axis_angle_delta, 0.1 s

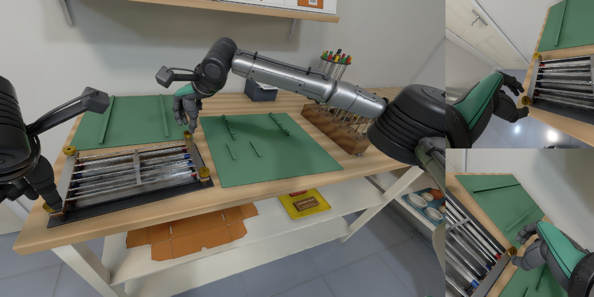R 640 -133 899, 0 0 -100, 96 27 0, 33, tips 15 22 125, 24 71 125, 6 71 126, -10 40 66, -21 39 60. L 479 143 897, 1 0 -100, -77 -64 -1, 34, tips 15 -22 124, 24 -71 125, 6 -71 125, -10 -40 66, -22 -39 60. Base. Head -22 25. Camera 203 -35 1185, 69 -35 -63, -37 -92 10

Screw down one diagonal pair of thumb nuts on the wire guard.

right position: -0.1 -0.1 -1.4; gripper: 3.4; thumb: 0.0 0.1 0.0; index: 0.0 -0.1 0.0; middle: 0.0 0.0 0.0; ring: 0.0 0.0 0.0; little: 0.0 0.0 0.0
left position: 0.4 0.3 -0.4; gripper: 3.4; thumb: 0.0 0.0 0.0; index: 0.0 0.0 0.0; middle: 0.0 0.1 0.0; ring: 0.0 0.0 0.0; little: 0.0 0.0 0.0
base: 0.0 0.0 0.0
head: 0.1 -0.1
